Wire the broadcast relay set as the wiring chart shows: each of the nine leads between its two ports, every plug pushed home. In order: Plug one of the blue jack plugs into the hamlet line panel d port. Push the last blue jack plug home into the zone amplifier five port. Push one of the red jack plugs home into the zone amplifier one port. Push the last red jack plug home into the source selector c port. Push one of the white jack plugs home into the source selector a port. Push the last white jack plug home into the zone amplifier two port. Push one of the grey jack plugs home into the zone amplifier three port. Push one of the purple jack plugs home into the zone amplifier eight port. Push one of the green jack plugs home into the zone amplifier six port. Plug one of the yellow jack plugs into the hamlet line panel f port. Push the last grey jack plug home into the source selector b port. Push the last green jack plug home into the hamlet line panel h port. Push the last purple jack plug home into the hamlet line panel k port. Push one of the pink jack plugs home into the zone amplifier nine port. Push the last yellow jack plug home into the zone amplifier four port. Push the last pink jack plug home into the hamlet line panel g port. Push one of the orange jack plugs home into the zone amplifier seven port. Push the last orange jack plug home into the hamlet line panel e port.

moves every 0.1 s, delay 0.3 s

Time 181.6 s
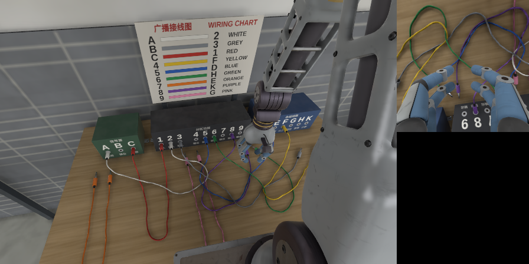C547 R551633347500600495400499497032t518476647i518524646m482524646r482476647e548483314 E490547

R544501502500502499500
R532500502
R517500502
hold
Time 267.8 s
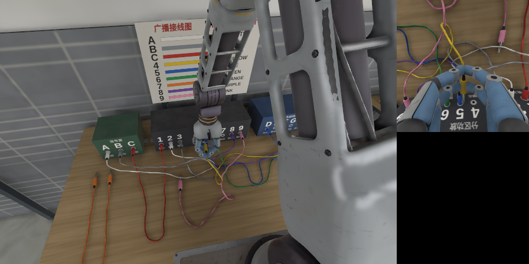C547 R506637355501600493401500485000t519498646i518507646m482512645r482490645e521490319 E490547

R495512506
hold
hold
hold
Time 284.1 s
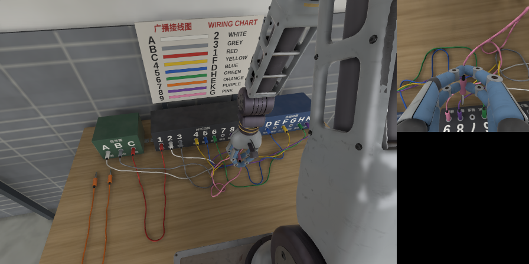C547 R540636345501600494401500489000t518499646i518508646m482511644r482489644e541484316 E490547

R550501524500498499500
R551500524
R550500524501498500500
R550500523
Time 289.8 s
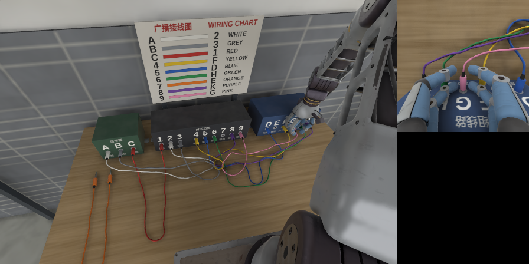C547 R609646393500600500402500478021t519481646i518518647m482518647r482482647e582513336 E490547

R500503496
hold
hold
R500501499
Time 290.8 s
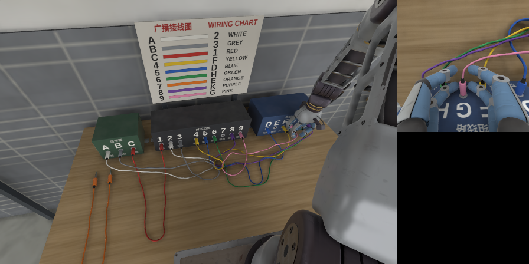C547 R609648390498600508402499481018t519483646i518517647m482516646r482484646e584511333 E490547

Rt500504501i500494500m500501500r500499500
Rt500504500i500494499m500501499
Rt500506499i500493499
Rt500506500i500493499
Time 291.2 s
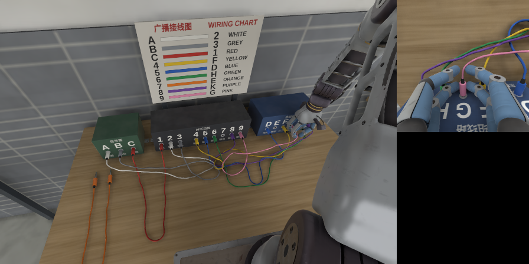C547 R609648390498600508402499481008t519488646i518512647m482513647r482486647e584511333 E490547

Ri500493499
Rt500507497i500489495m500492497r500510497
Rt500520489i500470483m500474488r500528487
Rt500530480i500457468m500460475r500541474
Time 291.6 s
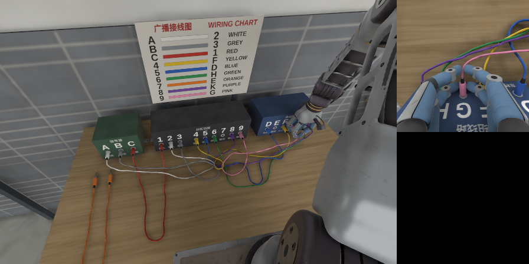C547 R609648390498600508402499481002t518492648i518509648m482514646r482485647e584511333 E490547

Rt500533477i500454463m500458470r500543469
R500499501i500454464m500458471r500542470
R499499502
Rt499529480i500457466
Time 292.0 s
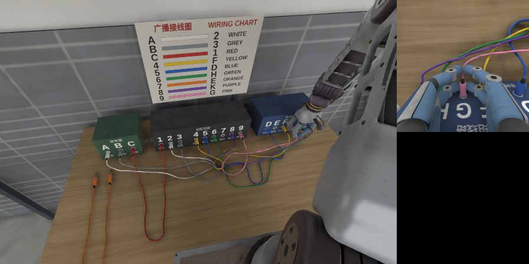C547 R609648390498600508402499481000t518493647i518508648m482511646r482488646e584511333 E490547

R499499503
R499499506
R499499509
R499499511
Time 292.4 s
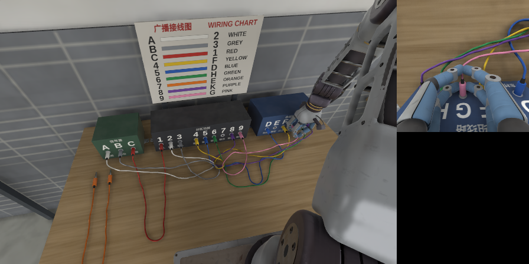C547 R609648390497600508402499481000t520496646i518506646m482511645r482488646e584511333 E490547

R499499510
R499499510
R499499509501500499500
R500499505
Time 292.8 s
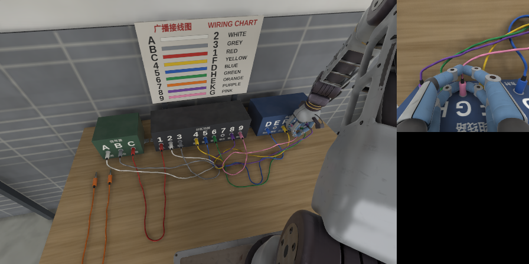C547 R608648392497600507402499481000t520496646i518506646m482511645r482488646e583512334 E490547

R500499501
R500499501
R500499501
hold
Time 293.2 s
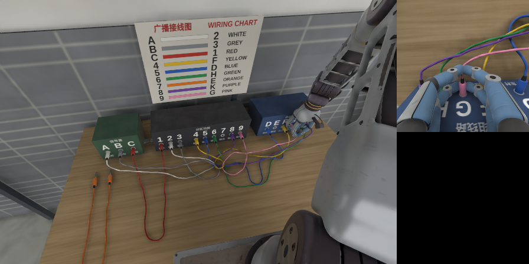C547 R609648392498600507402499481000t520496646i518506646m482511645r482488646e583512334 E490547

hold
Rt498526483i500461471m500463475r500539474
Rt498511493i500479487m500479489r500523488
R500498502t499493500i500503498m500499499r500502498
R499496501t499486501i500512500m500507501r500494500
R497486497t498485501i500515500m500508501r500494500
R491477493t498492502i500508501m500503502r500500501
R477475487t499497501i500504501m500502501r500499501
R463481484499499500500t500498500i500503500m500504500r500497500
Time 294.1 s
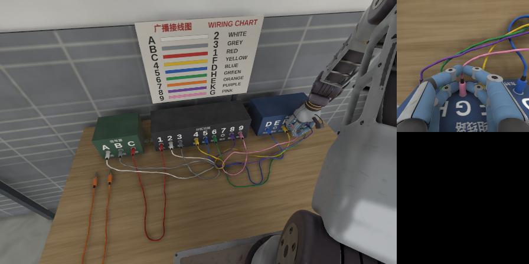C547 R608648391498600508402499481003t520491645i518510646m482513646r482485646e583511334 E490547

R453488483t500494500i500506500m500507500r500493500
R449496484498500500500m500507500
R448499484498500500500r500496500
R448500484
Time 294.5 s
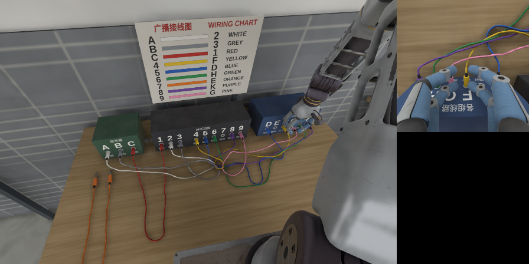C547 R599638387498600508402500481021t518481647i518518647m482517647r482482647e576501328 E490547

R448500484499499500500
R448500485
R448500484498499501500
R448500484
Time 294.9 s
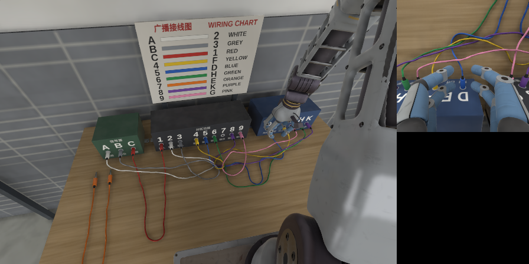C547 R577637379499600506402500480032t518476647i518524647m482524647r482477647e564495326 E490547

R448500484498500500500
R447500485
R447500485499499500500
R448500484
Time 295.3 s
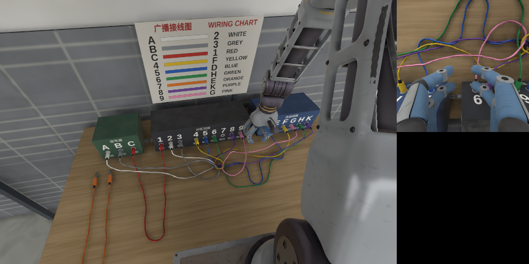C547 R555637373499600504402500479033t518476647i518524647m482524647r482476647e551491324 E490547

R448499484
R448499484498500501500
R448500485
R448500485498499500500
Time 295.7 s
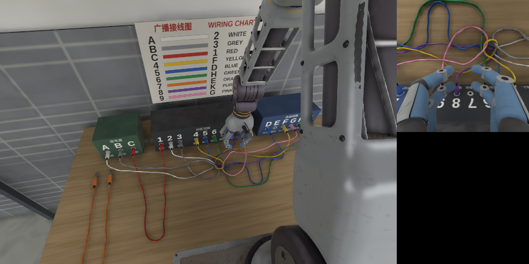C547 R533637366500600503402500479033t518476647i518524647m482524647r482476647e537489322 E490547

R448499484
R447500484
R448500484499500501500
R448500484498499501500
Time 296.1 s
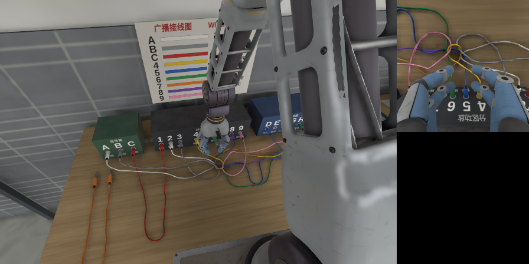C547 R510637359500600501402500478033t518476647i518524647m482524647r482476647e523489319 E490547

R448499484
R447500484499499500500
R448500484499500500500
R448500484498500500500
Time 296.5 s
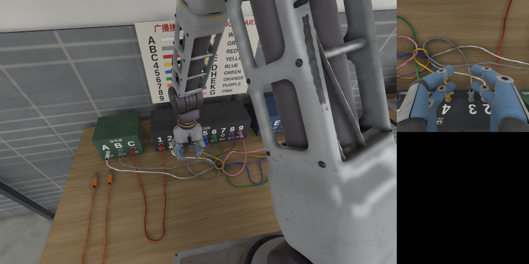C547 R488636352500600499403500477033t518476647i518524647m482524647r482476647e510490314 E490547

R448499484
R448499484499499501500
R448499484499499501500
R448500485
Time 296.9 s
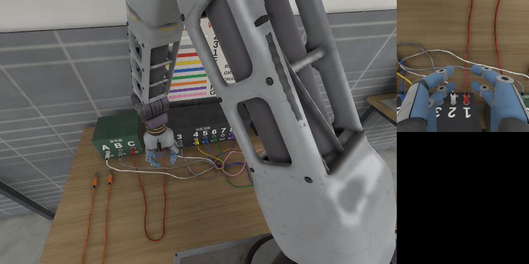C547 R465636345501600498403500477033t518476647i518524647m482524647r482476647e497493310 E490547

R448500484498500500500
R449501484498499500500
R450505485
R454509486
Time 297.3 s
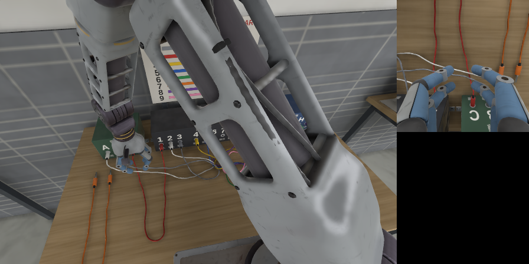C547 R443636338501600496403500476033t518476647i518524647m482524647r482476647e486497305 E490547

R465514489499500500500
R478516493
R490511497
R498504499500500501500
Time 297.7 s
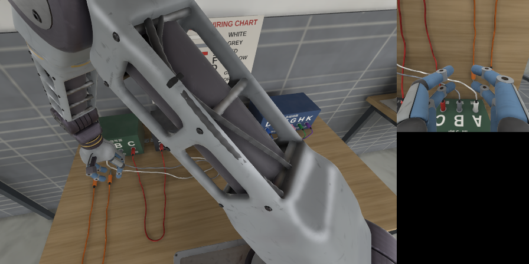C547 R422638331502600495403500475033t518476647i518524647m482524647r482476647e475505301 E490547

hold
hold
R500508501t500503500i500498500m500497500r500502500
R500518502t500505500i500495500m500495500r500505500
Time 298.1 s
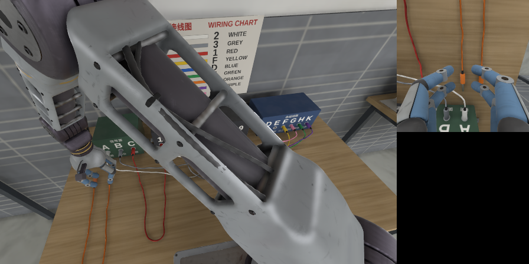C547 R416643329502600494403500475033t518476647i518524647m482524647r482476647e470510301 E490547

R500524502500499500500t500508497i500488496m500488496r500512496
R500525502t500502500i500499500m500498500r500501500
R500523502501499500500t500502499i500498499m500497499r500502499
R500519501t500499502i500503502m500503502r500497502
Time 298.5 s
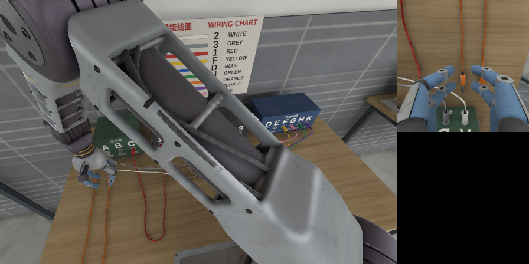C547 R416646330501600494403500475029t518478647i518523647m482522647r482478647e469512302 E490547

R500511500t500500501
hold
Rt500503500i500498500m500498501r500502501
Rt500506500i500495500m500497501r500503501
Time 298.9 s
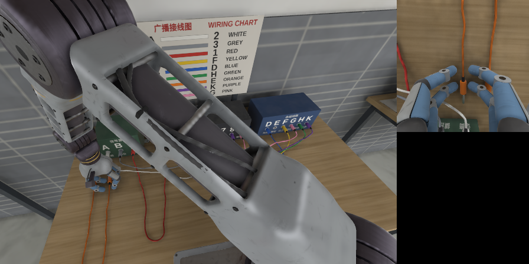C547 R416656331502600495404500474021t518482646i518518646m482518646r482482646e465518304 E490547

Ri500495500m500496501
Rt500506499i500495500m500496500r500504500
R501504500499500500500t500506500i500495500m500495500r500505500
Rt500506500i500495500m500495500r500505500
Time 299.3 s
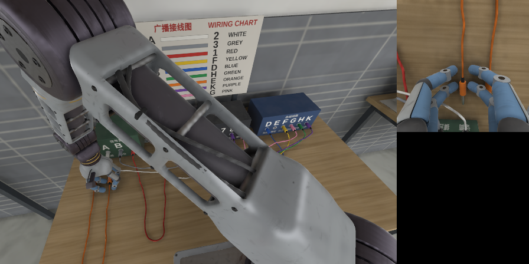C547 R416656331501600495404500474018t518484647i518518647m482516646r482483646e465518304 E490547

Rt500505500i500495500m500495500
Rt500505500i500495500m500501500r500499500
Rt500505500i500495500m500501500
Rt500505500i500495500
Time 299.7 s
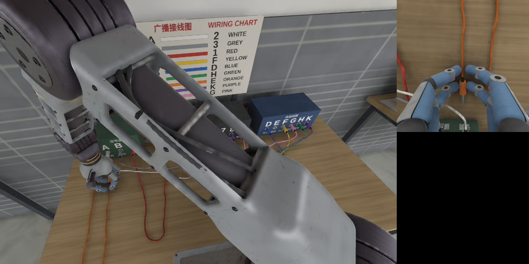C547 R416656331501600495404500474005t518491647i518512647m482513647r482485646e465518304 E490547

Rt500505499i500494499
Ri500493499
Rt500504499i500492499
R501504499t500503499i500494499
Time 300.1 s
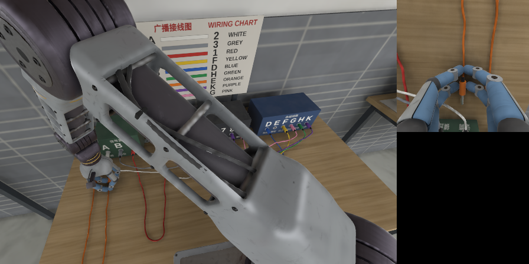C547 R416656331501600495404499474000t518496648i518508648m482513646r482485646e465518304 E490547

Rt500515492i500480489m500484493r500516493
Rt500526483i500465476m500468481r500533482
Rt500534476i500455464m500458471r500542472
Ri500456465m500460472r500540473
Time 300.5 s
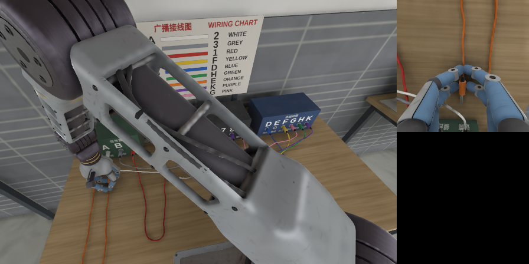C547 R416656331501600495403499474000t518496648i518507648m482513646r482484646e465518304 E490547

Rt500532477
Rr500539474
hold
hold
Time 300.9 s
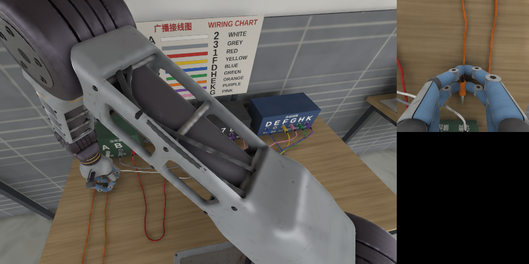C547 R416656331501600494403499474000t518498647i518507647m482510645r482488645e465519304 E490547

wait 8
R504498493
R506493486
R505490482
R505491484
R504483490
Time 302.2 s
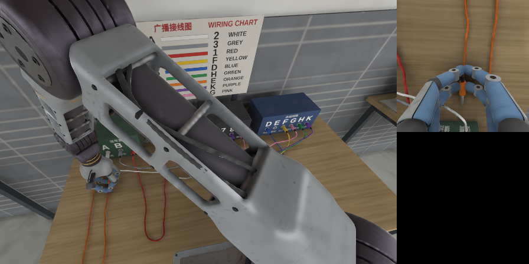C547 R417656329501600494403499474000t518498647i518507647m482510645r482488645e465518304 E490547

R506473498
R512462504
R521459507
R535471511
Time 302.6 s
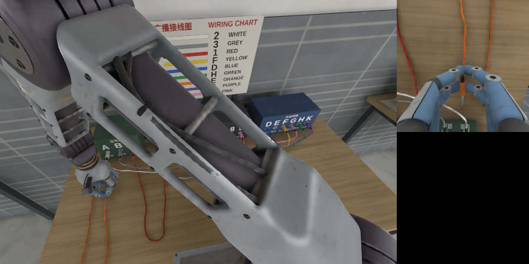C547 R419649323501600495404500474000t518498647i518507647m482510645r482488645e467512299 E490547

R546488516500501500500
R552498518
R553499518500501499500
R553500518500502499500
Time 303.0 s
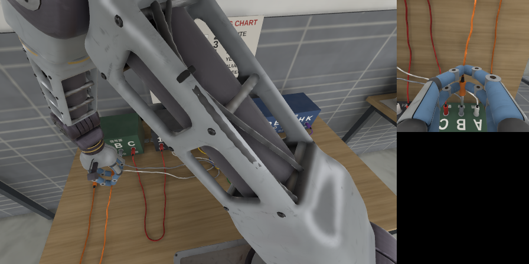C547 R430636327501600495403499474000t518498647i518507647m482510645r482488645e478500298 E490547

R552501518
R552501518
R552500518500501499500
R553500517
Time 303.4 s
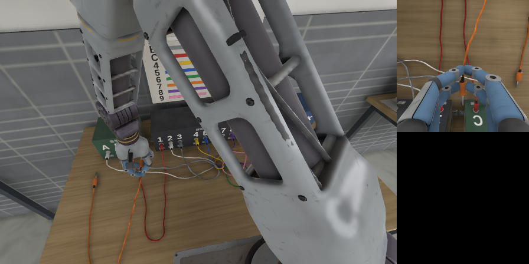C547 R453635335500600495403499476000t518498647i518507647m482510645r482488645e490494303 E490547

R553501518500501499500
R553500518500501500500
R552500518500501500500
R553500517500502499500
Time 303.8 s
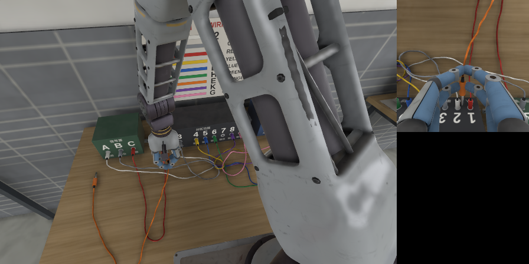C547 R475636343501600494403499477000t518498647i518507647m482510645r482488645e501490309 E490547

R553500518
R553500518500501499500
R552501518500501499500
R550503518
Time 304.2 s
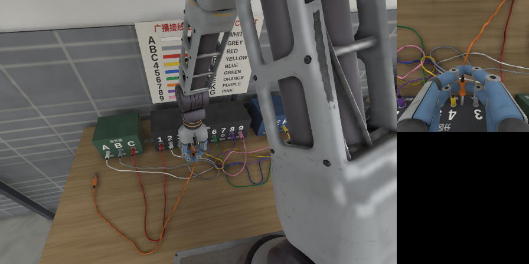C547 R498636350500600494402499479000t518498647i518507647m482510645r482488645e514488315 E490547

R547506518500501499500
R536514517
R524521515
R513523513
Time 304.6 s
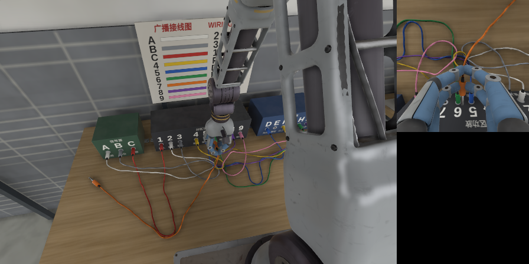C547 R520636358500600494402499481000t518498647i518507647m482510645r482488645e528489320 E490547

R508520510
R503513506
hold
hold
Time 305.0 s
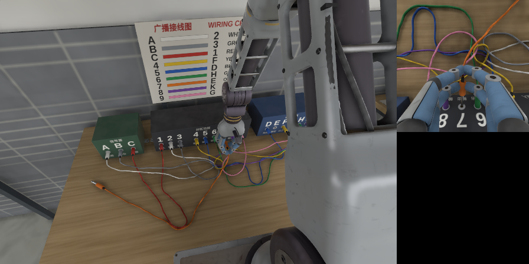C547 R529645364501600493402500481000t518498647i518507647m482510645r482488645e534495329 E490547

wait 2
R500499501500499500500
R499498503500498500500
R498498505
R498499506500499500500
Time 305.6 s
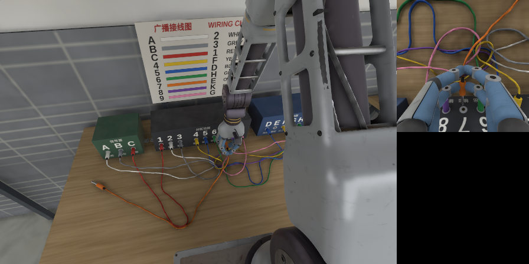C547 R530647365501600494402500481000t518498647i518507647m482510645r482488645e534498331 E490547

R499500508
R499500509
R498500511
R498499514
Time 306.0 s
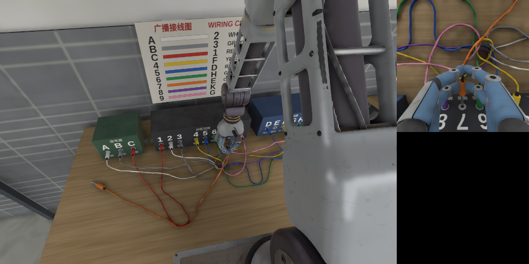C547 R529646367501600494402500479000t518498647i518507647m482510645r482488645e534498331 E490547

R498499516499500500500
R497499518
R497499516
R498498515
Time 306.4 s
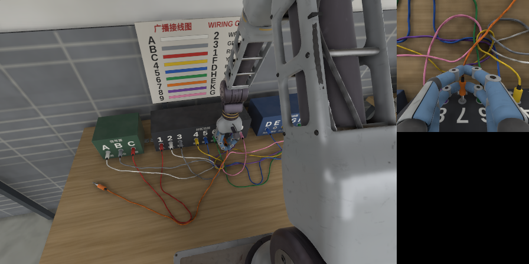C547 R529646371501600493402500479000t518498647i518507647m482510645r482488645e534499333 E490547

R499499510
R499499507
R500499503
R500499498
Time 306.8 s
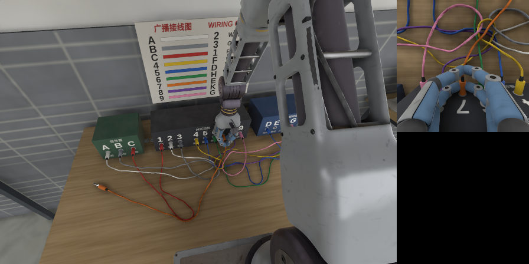C547 R528646376502600491402500479000t518498647i518507647m482510645r482488645e533501335 E490547

R500499498
hold
hold
Rt500528481i500460470m500464476r500536477
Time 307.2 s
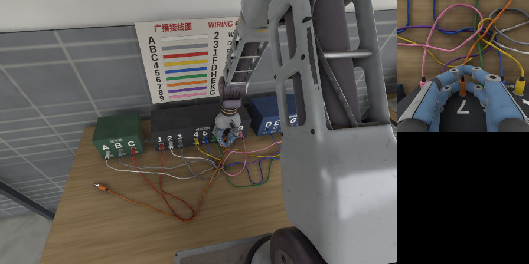C547 R528646376501600492402500479000t518498647i518507647m482510645r482488645e533501334 E490547

Rt500511491i500477485m500479489r500521489
R500498499t500492498i500502497m500500499r500502499
R500496497t500484500i500511499m500508501r500494501
R498488491t500486501i500512501m500508502r500494502
R494481484t500495502i500506502m500504502r500499502
R481479477500496500500t500498501i500504501m500502501r500498501
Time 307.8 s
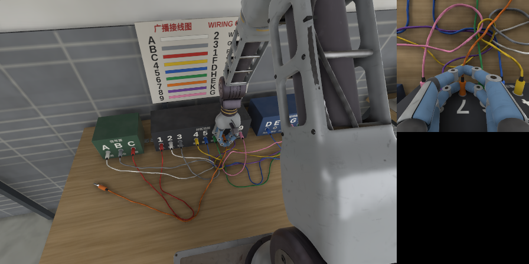C547 R528646375501600492402500479000t518495646i518506646m482511645r482487645e533501334 E490547

R467482474500492500500t500496500i500505500m500504500r500497500
R456489475500489500500t500492500i500508500m500507500r500493500
R450496478500488501500i500507500
R448500480500487501500m500504500r500496500
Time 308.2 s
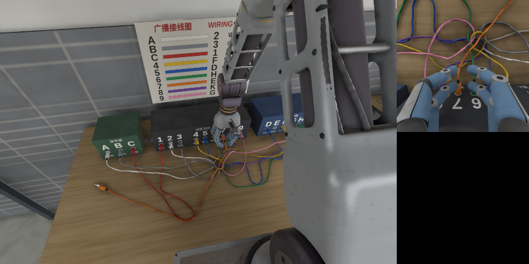C547 R524639369501600493403500477016t518484647i518516647m482517647r482483647e531494328 E490547

R448499480500487500500
R448500480500487500500
R448500480500487501500
R449500481500487501500
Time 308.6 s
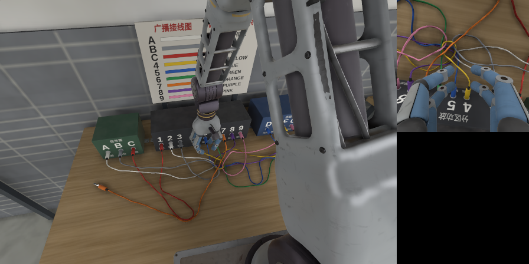C547 R504637359502600494408500460031t518477647i518523647m482524647r482477647e519491320 E490547

R449499480500487501500
R449500480500487501500
R448500480500486501500
R448500480500486501500
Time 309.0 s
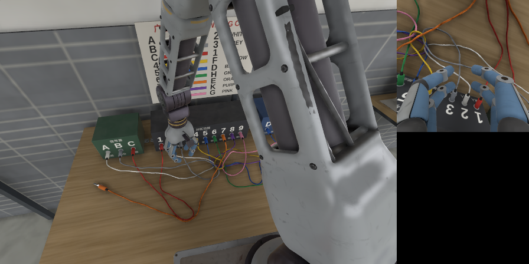C547 R482636351504600495418500443032t518476647i518524647m482524647r482477647e506492314 E490547

R448499480500487501500
R449500480500487500500
R448500480500487501500
R448500480500487501500
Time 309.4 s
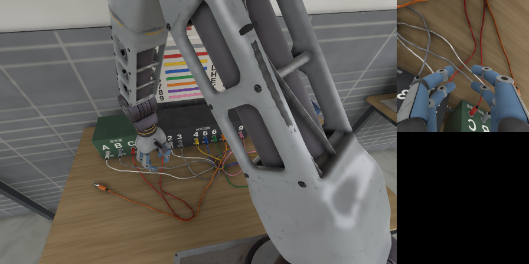C547 R460636342504600496431500428032t518476647i518524647m482524647r482476647e493494308 E490547

R449500481500487501500
R451504481500487501500
R454509482500489501500
R466514487500493500500
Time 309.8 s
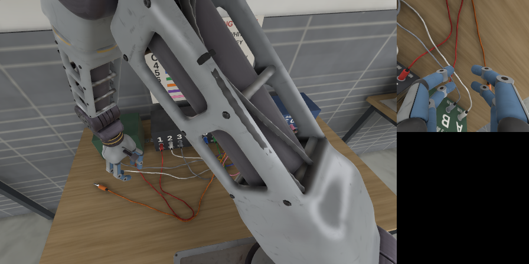C547 R438636333505600497446500416032t518476647i518524647m482524647r482476647e482498301 E490547

R479516492
R490511497
R497504499
hold
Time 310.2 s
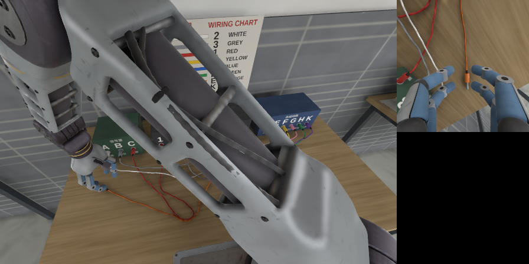C547 R419640326505600498460500408032t518476647i518524647m482524647r482476647e471506297 E490547

hold
R500509500t500503500i500498500m500497500r500503500
R500519500t500502500m500498500r500502500
R500525500t500508498i500489497m500488497r500512497
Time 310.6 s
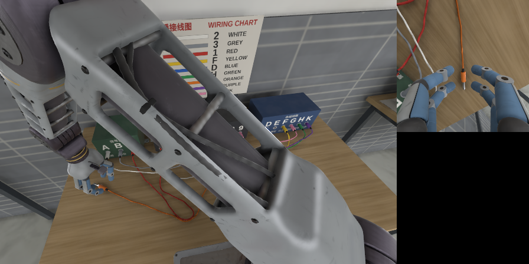C547 R416643325505600498460500408032t518476647i518524647m482524647r482476647e469509297 E490547

R501524499t500502500i500499500m500498500r500502500
R501523499500499500500t500502499i500498499m500497499r500503499
R501520499t500499501i500502501m500502501r500497501
R500512500i500500501
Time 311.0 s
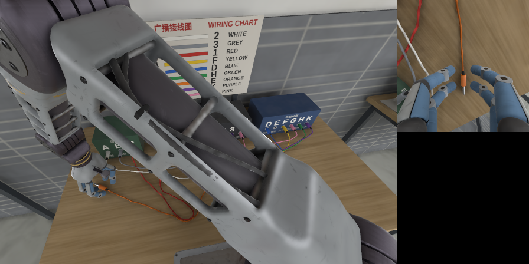C547 R416649325505600498460500408026t518479647i518521646m482521647r482480647e466513299 E490547

Rm500501501
Rt500503500i500498500m500499501r500501501
Rt500506500i500495500m500498501r500502501
Ri500495500
